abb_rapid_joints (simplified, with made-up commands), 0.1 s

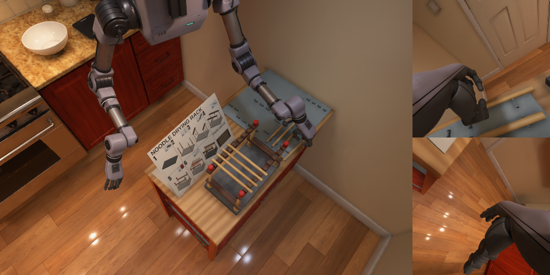R joints -17 23 97 -5 -69 0, 299 -495 46, -40 -46 -79, 91 -8 -41, 96, tips 15 -12 123, 26 105 124, 5 106 125, -16 106 122, -40 102 103. L joints 21 9 64 -6 -50 25, 596 388 73, 1 -1 -100, -92 -39 -1, 8, tips 16 -30 108, 22 -63 110, 5 -43 74, -11 -40 66, -27 -38 59. Torso joints 692. Base. Camera 933 -335 1204, -44 25 -86, 48 88 0
T_ROB_R: MoveAbsJ [-17.0,23.0,97.4,-5.3,-68.9,0.3], v10, fine, tool0;
T_ROB_R: g_MoveTo 96.0;
T_ROB_R: Set_thumb [15.0,-12.1,123.1];
T_ROB_R: Set_index [25.9,105.4,124.4];
T_ROB_R: Set_middle [5.0,106.3,125.3];
T_ROB_R: Set_ring [-16.1,106.2,121.7];
T_ROB_R: Set_little [-39.7,102.0,103.2];
T_ROB_L: MoveAbsJ [21.2,8.9,63.5,-6.1,-49.8,25.3], v10, fine, tool0;
T_ROB_L: g_MoveTo 7.7;
T_ROB_L: Set_thumb [15.9,-30.3,108.0];
T_ROB_L: Set_index [22.3,-62.8,109.8];
T_ROB_L: Set_middle [5.0,-43.0,74.0];
T_ROB_L: Set_ring [-11.3,-40.3,66.1];
T_ROB_L: Set_little [-27.1,-38.0,59.3];
Set_torso [692.4];
Set_base [0.0,0.0,0.0];

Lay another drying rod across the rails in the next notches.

T_ROB_R: MoveAbsJ [-17.0,23.0,97.4,-5.2,-68.9,0.3], v10, fine, tool0;
T_ROB_L: MoveAbsJ [22.9,7.6,56.7,-11.9,-46.8,31.9], v300, fine, tool0;
T_ROB_L: g_MoveTo 7.8;
T_ROB_L: Set_thumb [15.9,-30.2,108.0];
T_ROB_L: Set_index [22.1,-63.1,109.1];
T_ROB_L: Set_middle [5.0,-43.0,74.1];
T_ROB_L: Set_ring [-11.3,-39.8,65.6];
T_ROB_L: Set_little [-26.9,-38.1,59.5];
Set_base [-0.1,-0.1,0.0];
